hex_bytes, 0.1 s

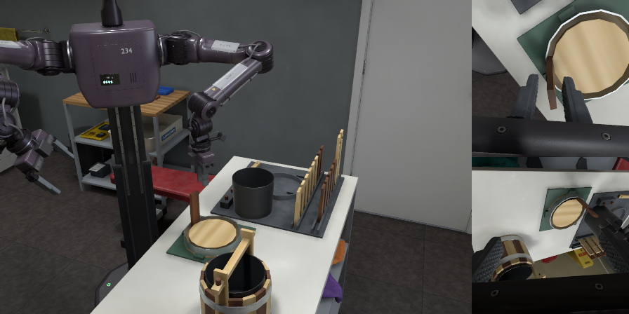R -478 563 1032, 47 82 32, 7 -40 91, 110. L -125 758 1324, 0 100 0, 53 0 -85, 27. Base. Camera 1778, -1 45 89, 100 1 0

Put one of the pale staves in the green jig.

7FA80B8028008008000009457877E47FD7FEA0AC1F800800800
